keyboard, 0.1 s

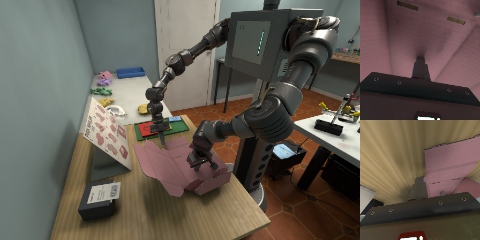R -101 622 750, 22 86 -46, 90 0 44, 0. L 82 651 580, -9 98 19, -90 0 -44, 0. Base. Camera 667, 0 53 85, 100 0 0

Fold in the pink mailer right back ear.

R> a3 f3 s17 k2 j2
